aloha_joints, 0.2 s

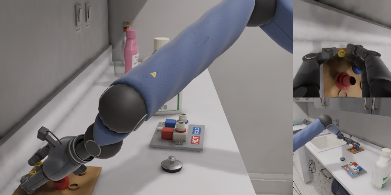R joints 123 1 -127 88 -64 -23 -103, 1020 44 41, 83 -21 -53, -3 -95 32, 25, tips 0 -25 176, 15 23 178, -15 23 178. Torso joints 494. Base. Camera 506 693 469, 31 -90 -29, -94 -33 0
[2.152, 0.022, -2.223, 1.528, -1.121, -0.405, -1.799, 0.16, 0.000, -0.025, 0.176, 0.015, 0.023, 0.178, -0.015, 0.023, 0.178, 0.494, 0.000, 0.000, 0.000]

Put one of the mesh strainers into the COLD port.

[2.152, 0.022, -2.223, 1.528, -1.121, -0.404, -1.800, 0.10, 0.000, -0.020, 0.176, 0.015, 0.019, 0.178, -0.015, 0.019, 0.178, 0.494, 0.000, 0.000, 0.000]
